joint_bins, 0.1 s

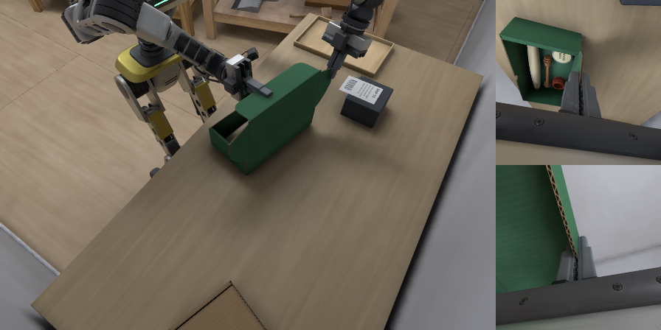R joints 124 1 -139 110 -164 90 51, 563 -29 1119, 99 0 14, -14 0 99, 2. L joints 102 25 -90 42 -65 93 -70, 599 183 1080, 1 -39 -92, 100 0 1, 2. Torso joints 402. Base. Camera 947 -458 1696, -39 37 -84, 69 72 0

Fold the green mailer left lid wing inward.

128 128 128 128 128 128 128 1 128 128 128 128 128 128 128 0 128 128 128 128
